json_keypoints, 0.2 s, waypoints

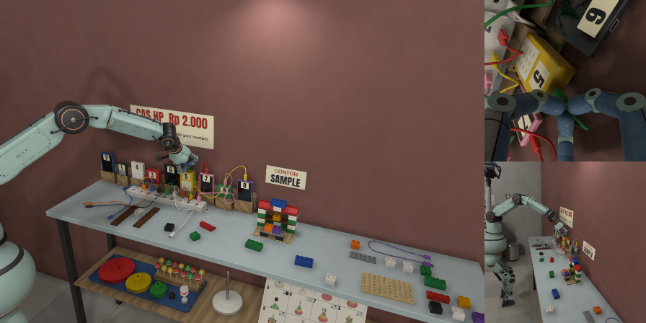R 563 -509 176, 60 -12 -79, 78 -15 61, 5, tips 0 -9 131, 10 6 131, -9 6 131. Base. Camera -825 -956 829, 91 13 -39, 16 -99 4
{"arm": {"points": [491.6, -494.8, 271.1, 553.6, -507.6, 168.4, 573.3, -511.3, 183.9], "thumb": [0.0, -9.3, 131.0], "index": [9.7, 6.1, 130.9], "middle": [-9.5, 6.0, 131.1]}, "base": [0.0, 0.0, 0.000]}

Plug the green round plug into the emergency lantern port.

{"arm": {"points": [494.2, -495.6, 268.1, 557.2, -508.1, 166.1, 574.1, -511.3, 179.2], "thumb": [0.0, -10.8, 131.6], "index": [8.3, 4.3, 130.4], "middle": [-8.0, 4.6, 130.6]}, "base": [0.1, 0.2, 0.000]}
